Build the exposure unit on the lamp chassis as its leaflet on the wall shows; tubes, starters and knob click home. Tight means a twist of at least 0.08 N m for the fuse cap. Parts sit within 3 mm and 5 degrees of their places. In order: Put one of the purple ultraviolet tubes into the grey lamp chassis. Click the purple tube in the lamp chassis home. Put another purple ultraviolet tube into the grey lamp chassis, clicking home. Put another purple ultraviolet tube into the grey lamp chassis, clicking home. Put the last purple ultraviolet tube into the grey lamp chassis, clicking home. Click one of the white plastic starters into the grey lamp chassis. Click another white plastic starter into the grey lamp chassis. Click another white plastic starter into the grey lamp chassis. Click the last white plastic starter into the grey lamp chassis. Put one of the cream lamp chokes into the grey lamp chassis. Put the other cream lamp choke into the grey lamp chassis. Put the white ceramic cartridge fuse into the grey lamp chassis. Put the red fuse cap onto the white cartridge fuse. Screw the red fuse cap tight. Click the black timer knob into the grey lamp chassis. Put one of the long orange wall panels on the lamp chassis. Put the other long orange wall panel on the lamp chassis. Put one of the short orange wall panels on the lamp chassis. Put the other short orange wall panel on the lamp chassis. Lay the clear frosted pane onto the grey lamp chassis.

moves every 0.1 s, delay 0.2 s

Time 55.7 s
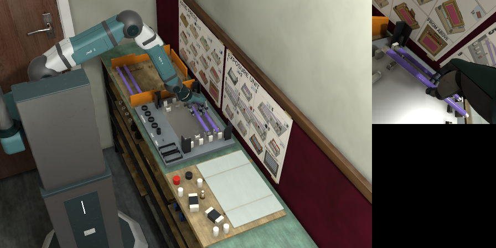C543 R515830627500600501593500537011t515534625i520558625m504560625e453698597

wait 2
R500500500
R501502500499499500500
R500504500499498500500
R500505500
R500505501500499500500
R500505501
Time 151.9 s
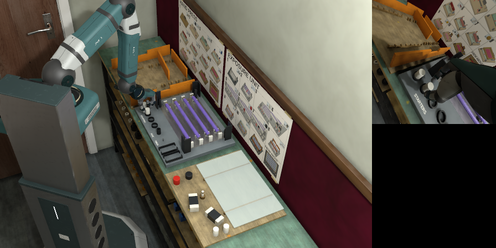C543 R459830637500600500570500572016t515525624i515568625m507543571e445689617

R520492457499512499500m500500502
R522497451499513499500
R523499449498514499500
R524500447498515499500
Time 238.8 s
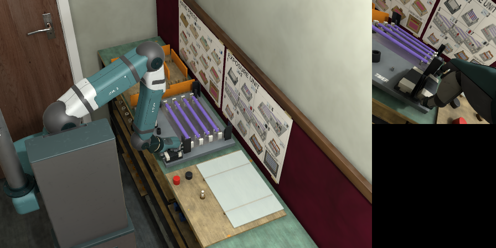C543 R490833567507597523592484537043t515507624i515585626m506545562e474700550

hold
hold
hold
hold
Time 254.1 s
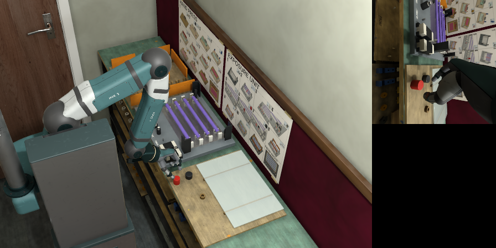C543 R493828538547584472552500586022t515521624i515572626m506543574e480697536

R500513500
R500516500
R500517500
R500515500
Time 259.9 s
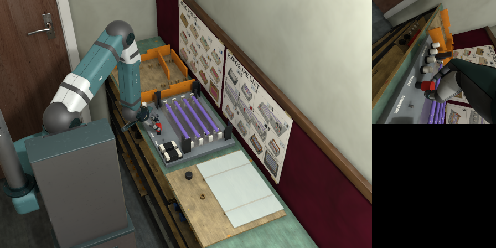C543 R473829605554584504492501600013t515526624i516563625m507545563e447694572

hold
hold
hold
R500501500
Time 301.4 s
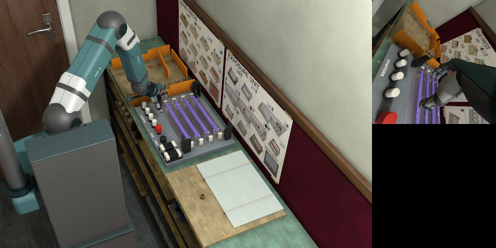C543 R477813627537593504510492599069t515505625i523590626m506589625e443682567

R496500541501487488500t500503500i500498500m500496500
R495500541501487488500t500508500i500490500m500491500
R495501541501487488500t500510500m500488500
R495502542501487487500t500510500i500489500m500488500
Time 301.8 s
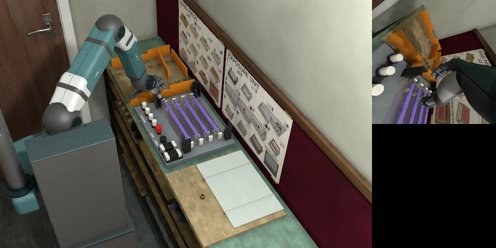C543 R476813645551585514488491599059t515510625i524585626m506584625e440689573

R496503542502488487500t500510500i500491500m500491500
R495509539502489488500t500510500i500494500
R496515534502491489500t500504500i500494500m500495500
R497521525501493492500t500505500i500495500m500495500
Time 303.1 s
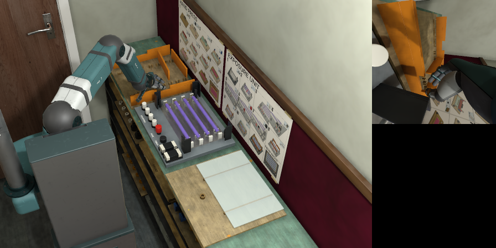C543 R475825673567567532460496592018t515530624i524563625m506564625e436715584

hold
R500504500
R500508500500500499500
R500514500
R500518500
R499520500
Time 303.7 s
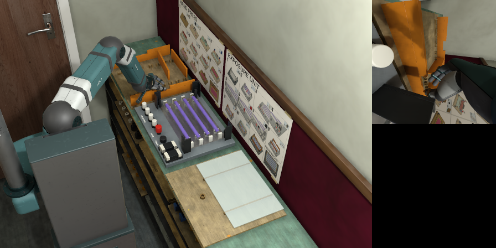C543 R475828673568566532460496592019t515530625i524564625m506564625e436717584

R499517500
R499512500
R500508500
hold
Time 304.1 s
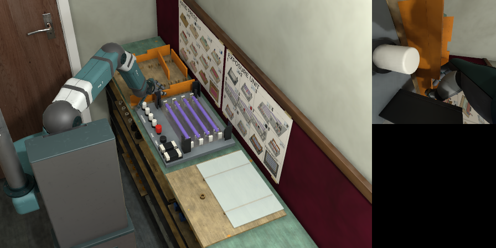C543 R475836673568566532460497592019t515530625i524564625m506564625e436724585

hold
hold
Rt500506500i500495500m500496500
hold
Rt500505500i500495500m500496500
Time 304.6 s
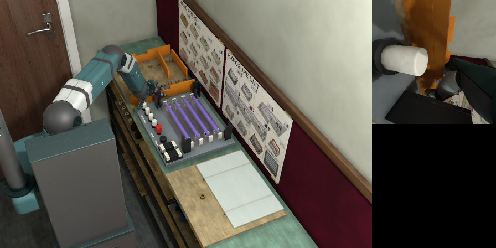C543 R475837673568566532460496592018t515530625i524563625m506564625e436726585

Rt500505500i500495500m500496500
Rt500505500i500495500m500496500
Rt500503500i500494500m500496500
Rt500504499i500498499m500499500
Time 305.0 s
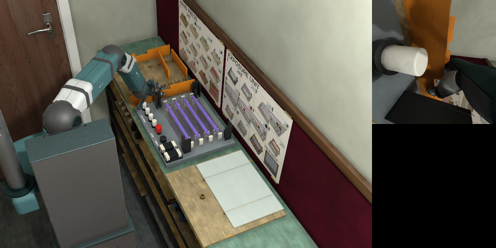C543 R475837673568566532460496592006t515537625i524557626m506558625e436726585

R500501500t501510496i499496497m500497498
Rt501516494i498493497m500495497
Rt502517494i498492497m499494497
Ri498491497m499493497
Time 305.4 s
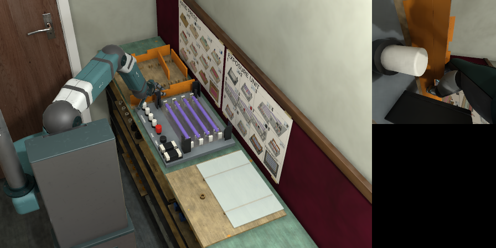C543 R475837673568566532460496592004t515538625i524556625m506557625e436726585

hold
Rt502515494
hold
hold
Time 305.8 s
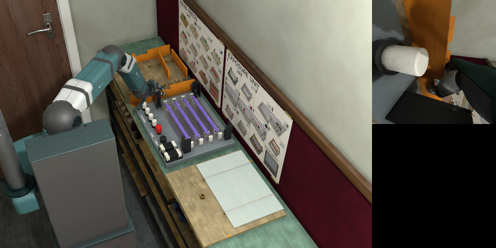C543 R475837673568566532460496592003t515539624i524556626m506557625e436726585

R499493500
R499485500
R500473500
R500464500
R501457499
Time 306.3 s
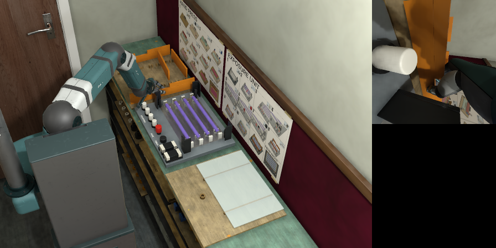C543 R474833673568566532460496592003t515538624i524556626m506557625e436723585

R502455497
R505455493500502501500
R509457488500504503500
R516463479499506505500
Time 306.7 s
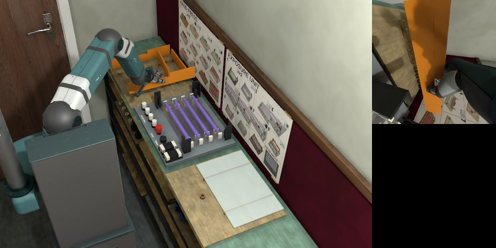C543 R475815672568566532460496592003t515538624i524556626m506557625e436708583

R522469471499508506500
R526478464500511507500
R529484460500513508500
R532489457500514509500
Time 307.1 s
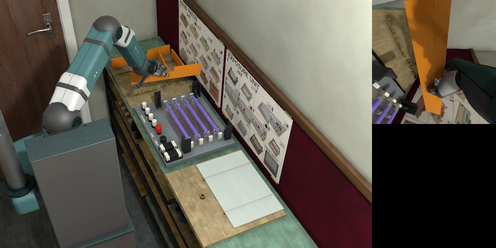C543 R481800662566571525470494595003t515538624i524556626m506557625e437692576

R533492456500514509500
R533494455500515509500
R533493455501515509500
R533492455501516508500
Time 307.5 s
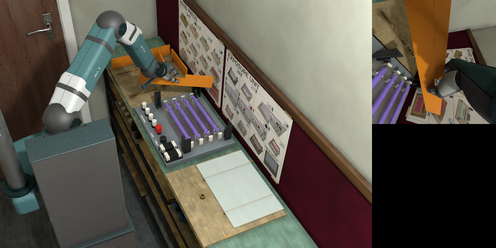C543 R493796644560579513490491599003t515538624i524556626m506557625e442682567

R533493454501516508500
R533493454501516508500
R533493455502516508500
R532493456502517508500
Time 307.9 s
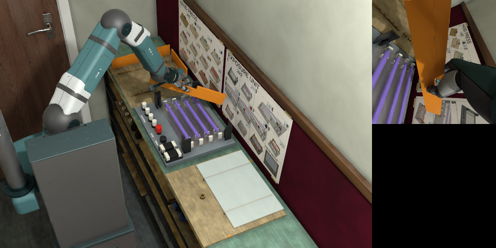C543 R506794625551586502514489598003t515538624i524556626m506557625e448676558

R532494456502517508500
R532493456502516507500
R531493455502516507500
R531493456503517507500
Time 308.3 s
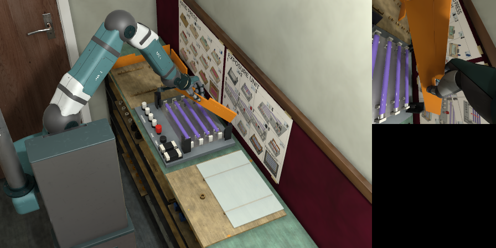C543 R519791606540592494539489592003t515538624i524556626m506557625e453672549

R531493456503517507500
R531494456503517506500
R531494456503517506500
R530493456503517506500
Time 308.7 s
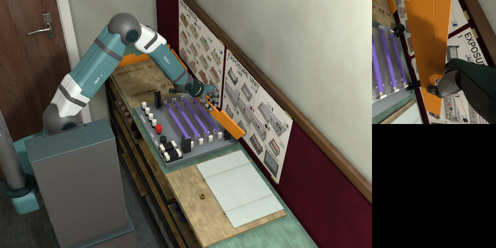C543 R531789588528596490561490579003t515538624i524556626m506557625e457669540

R530493456503517506500
R530493456504517505500
R530494456504517505500
R528494457504516505500
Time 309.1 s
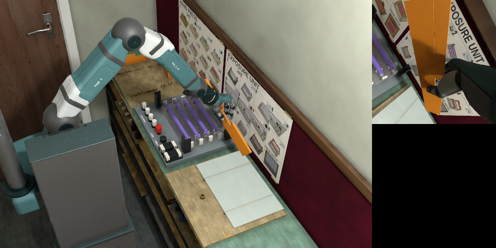C543 R543786571516598490579493561003t515538624i524556626m506557625e461669532

R526494460503514504500
R520495469502511503500
R513497479502507502500t503515495
R506499489501504501500
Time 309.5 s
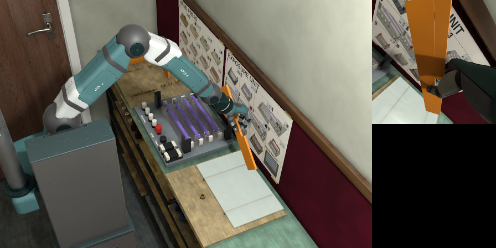C543 R554784554508599493591496541003t515538624i524556626m506557625e465670525

hold
hold
hold
hold
B503500500
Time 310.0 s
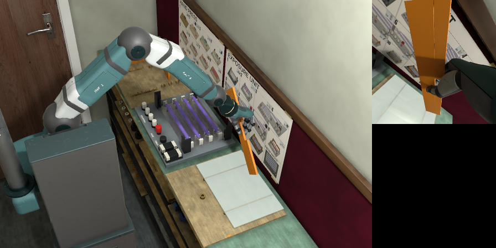C543 R556784550506600494593497537003t515538624i524556626m506557625e467670522

B512500500
R500499501 B525500501
B538500502
B548500502
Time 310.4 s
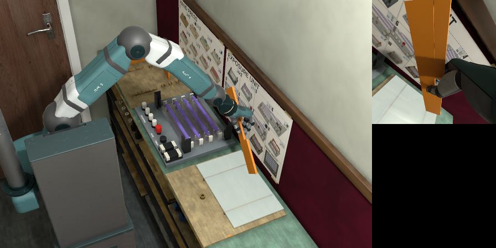C543 R555784553506600494593497537003t515538624i524556626m506557625e466670524

B556500503
B562500503
B565500503
B564500503
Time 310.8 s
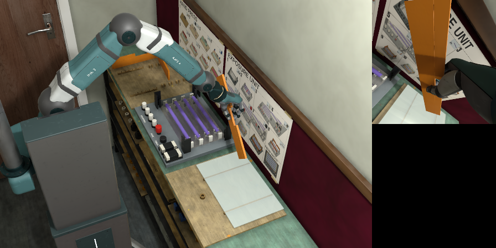C543 R546784573506600494593497537003t515538624i524556626m506557625e458670542

B560500503
B554500503
B545500503
B534500502
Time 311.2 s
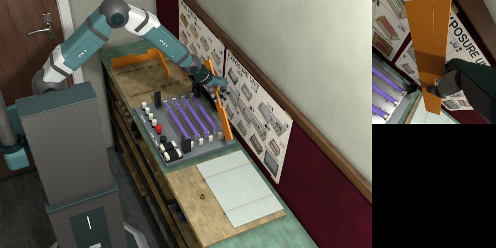C543 R535784599506600494592497538003t515538624i524556626m506557625e447670566

B522500501
hold
hold
hold
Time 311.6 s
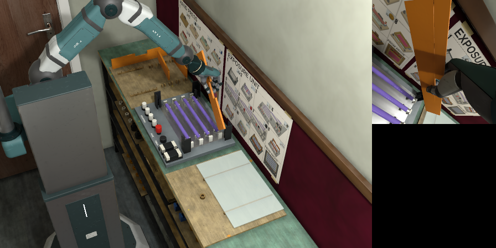C543 R529784611506600494592497539003t515538624i524556626m506557625e440670581

hold
hold
R507498503
R517497504501500499500
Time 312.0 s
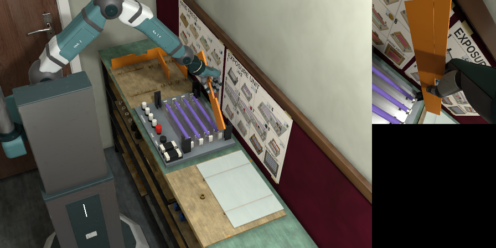C543 R529784611506600494592497539003t515538624i524556626m506557625e440670581

R524498506501500498500
R526500508
R520502506501500499500
R511504503
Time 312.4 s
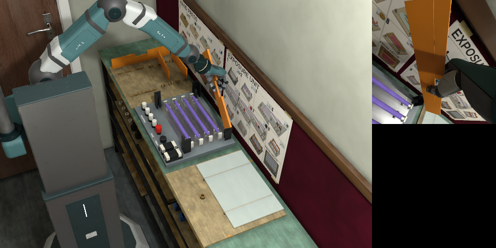C543 R537783613507600494592495538003t515538624i524556626m506557625e443673582

R504503501
R501501500500500499500
hold
hold
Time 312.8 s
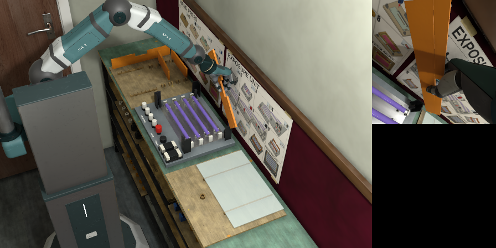C543 R541784614508600495592495538003t515538624i524556626m506557625e446677583

hold
hold
hold
R499499501
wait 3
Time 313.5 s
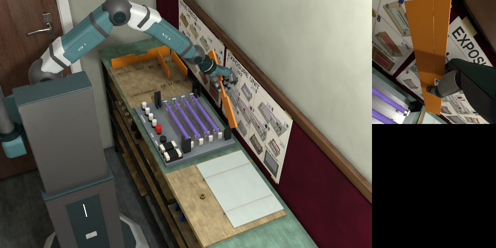C543 R541784614508600495592494538003t515538624i524556626m506557625e446677583

R500502500i498490496m500493496
R500505500
R500508500
R499511500
R499513501
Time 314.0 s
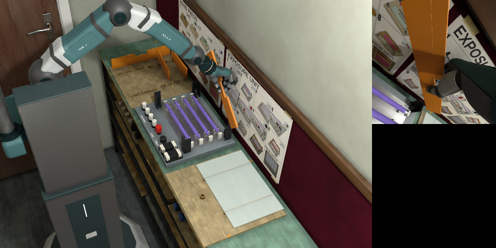C543 R541786614509600495592494538003t515538624i524555625m507557624e446678583

R498514503
R496515509501500500500
R493519514502500501500
R492522517502500501500
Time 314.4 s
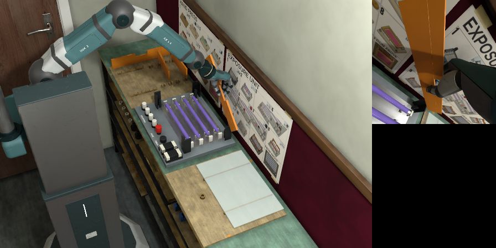C543 R540791615508600495592494538003t515538624i524555625m507556624e448681584

R493526517502500501500
R494528515502500501500
R494529512502500501500
R495528509m499495498
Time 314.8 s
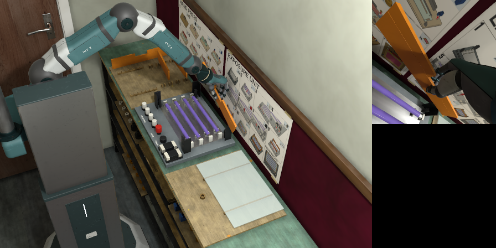C543 R538801622507600498592494538003t516538625i524555625m507556624e450686587

R497526507501500500500
R498518504
R499509503
R499496502
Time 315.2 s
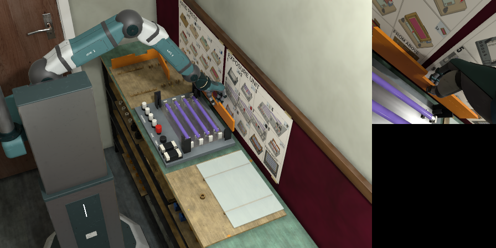C543 R536813625506600500592495538003t516538625i524555625m506556624e454694590

R498486502
R496485508500499500500
R493490515500497500500
R493495516500497500500
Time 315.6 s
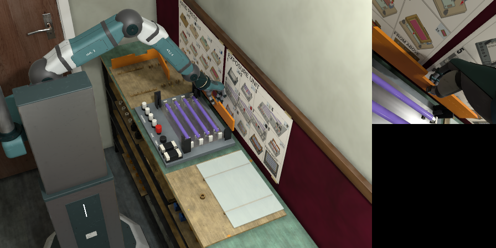C543 R535811626506600500592494538003t516538625i524555625m506556624e453694591

R494498513500498500500
R496500508
R498500503500499500500
hold
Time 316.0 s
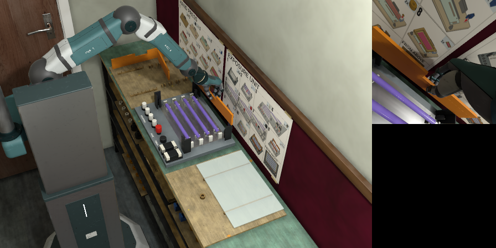C543 R533809632506600500591494542003t516538625i524555625m506556624e452692593

R500499500
hold
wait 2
R499497501501501500500
R498494502503503501500
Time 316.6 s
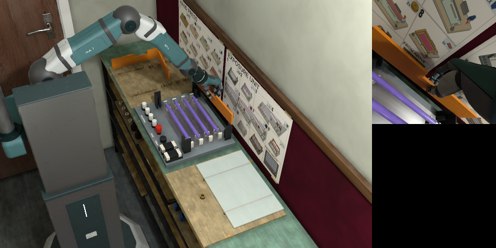C543 R533809632506600500590494542003t516538625i524555625m506556624e451692593

R497493503503504501500
R497494503503504501500
R498498502503503500500
R499501501
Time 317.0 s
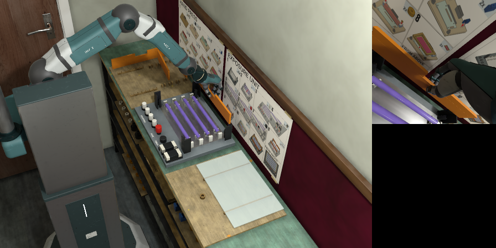C543 R532807633505600504592494539003t516538625i524555625m506556624e451690593

R499502500
hold
hold
hold
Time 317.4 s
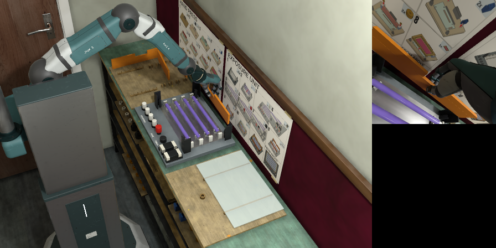C543 R531807634505600506593493537003t516538625i524555625m506556624e450690593

hold
R499502500500500499500
R498504500501500498500
R498506501
R499507501
R500508500500500499500
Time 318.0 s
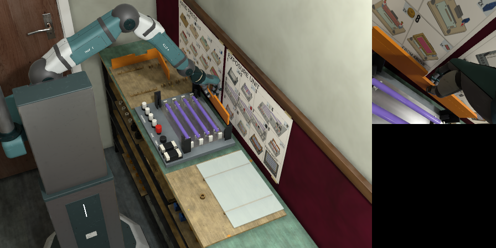C543 R531808634507600506593491537003t516538625i524555625m506556624e451690594

R500508499
R500506498
R501504498t502516494m500495498
R501505498
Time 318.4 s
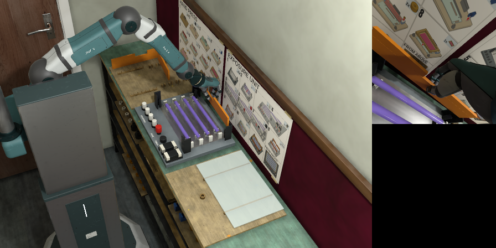C543 R531812634508600507593491537003t516538625i524555625m506556624e452693594

R500506499
R501507500
R502508500
R504509501
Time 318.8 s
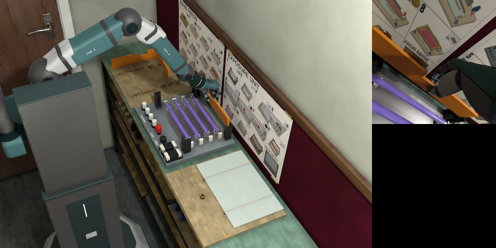C543 R531814634508599506593490537003t516538625i524555625m506557624e452694594

R506508502
R505507502
R504504501
R502502500
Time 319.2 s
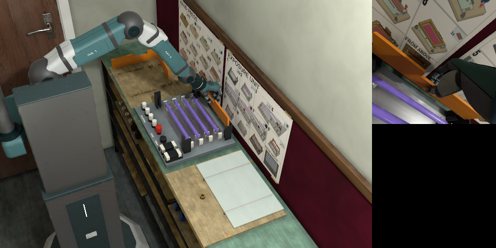C543 R533818634508600506593491537003t517538625i525555625m506556624e454698595

hold
hold
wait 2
R500500500501500498500t500516494i497490496m500496498
R500501500501499496500
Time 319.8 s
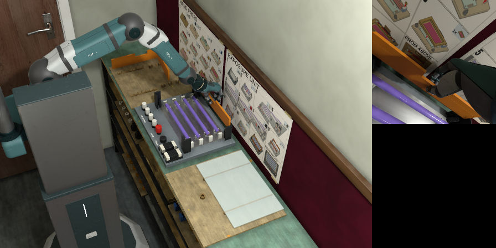C543 R533819635508600506593491537003t517538624i524555625m506557624e454700595

R499504500501499495500
R499506500502500496500
R500507500
R500507500500500499500
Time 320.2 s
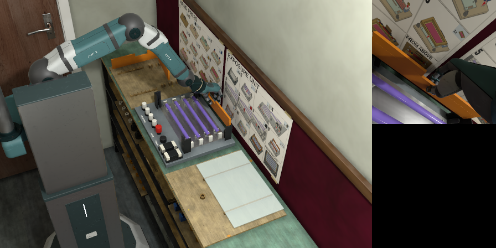C543 R533820635513599508592485537003t516538624i524556625m507557624e454700595

R500506500
R500505500
R501503500
hold
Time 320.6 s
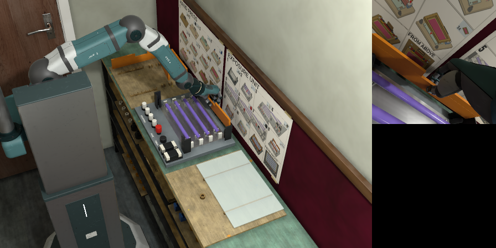C543 R533822635514599509591484537003t516538624i524556625m507557624e455702596

hold
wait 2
R500497500
R500493500
R501487500
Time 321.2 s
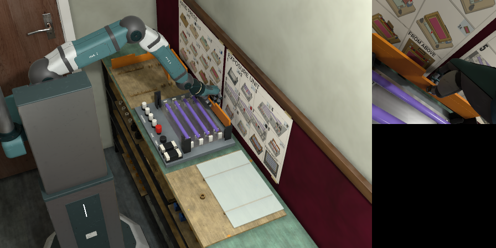C543 R533823635514599509591484537003t516538624i524556625m507557624e455703596

R500483500
R500481501
R500482501
R500482501
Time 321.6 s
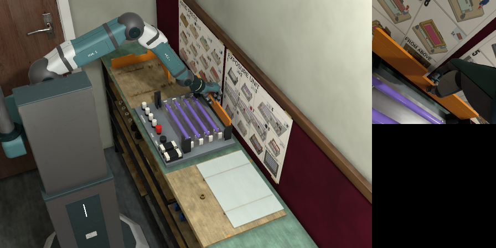C543 R533817635514599509591484537003t516538624i524556625m507557624e454699595

R500483501
R500485501
R499490500500500500500
hold
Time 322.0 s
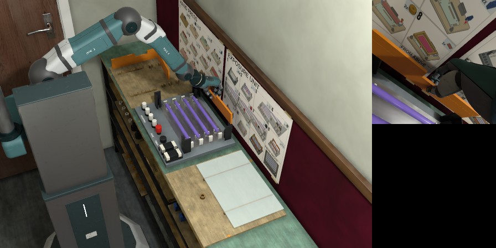C543 R534810635514599509591484537003t515538624i524555625m507557625e452694594

R500498500
hold
hold
hold
R498497499501502501500
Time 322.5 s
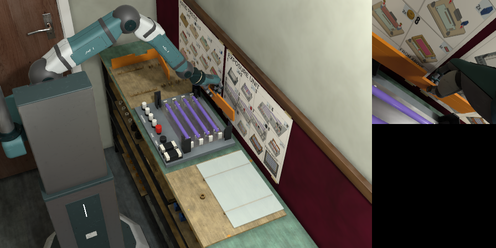C543 R533808635514599509591484537003t515538624i524555625m507558625e451692594

R497495497502503503500
R496494496503505504500
R496495496503505505500
R497499497502504504500
R498502498502503502500
